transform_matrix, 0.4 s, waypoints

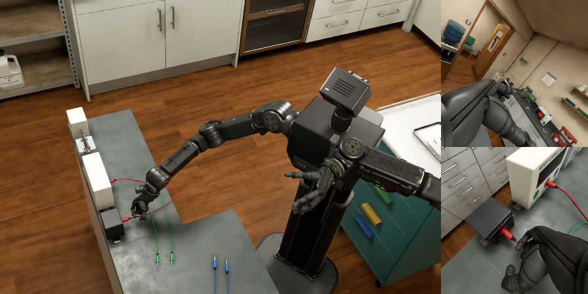R 523 -496 62, 62 36 -70, -15 -82 -56, 18, tips 13 18 90, 14 61 91, 5 36 62, -8 34 56, -18 33 50. L 491 41 666, 65 -73 -18, -75 -67 1, 81, tips 13 10 103, 18 -89 104, 3 -90 105, -11 -90 102, -24 -88 86. Base. Camera 1260 278 1670, -57 -34 -74, -58 81 7
right matrix: 0.774 -0.150 0.615 0.523 -0.448 -0.817 0.364 -0.496 0.448 -0.557 -0.699 0.062; gripper: 0.018; thumb: 0.013 0.018 0.090; index: 0.014 0.061 0.091; middle: 0.005 0.036 0.062; ring: -0.008 0.034 0.056; little: -0.018 0.033 0.050
left matrix: 0.126 -0.746 0.654 0.491 -0.130 -0.666 -0.735 0.041 0.983 0.007 -0.181 0.666; gripper: 0.081; thumb: 0.013 0.010 0.103; index: 0.018 -0.089 0.104; middle: 0.003 -0.090 0.105; ring: -0.011 -0.090 0.102; little: -0.024 -0.088 0.086
base: 0.000 0.000 0.000

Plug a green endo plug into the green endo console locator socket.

right matrix: 0.817 0.243 0.523 0.535 0.020 -0.918 0.396 -0.430 0.577 -0.313 -0.754 0.061; index: 0.013 0.061 0.091
left matrix: 0.125 -0.746 0.654 0.491 -0.129 -0.666 -0.735 0.041 0.984 0.007 -0.180 0.666
